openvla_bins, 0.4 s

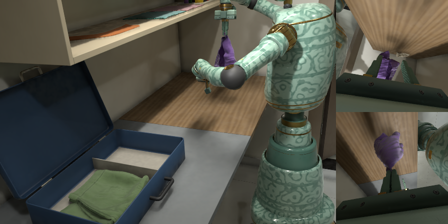R 316 -437 1807, 2 97 23, 89 9 -44, 2. L 234 -154 1678, 38 20 90, -91 -8 40, 50. Base. Camera 748, -9 -92 -39

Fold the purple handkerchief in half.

128 128 128 128 128 128 0 139 124 137 129 119 123 93 128 128 128
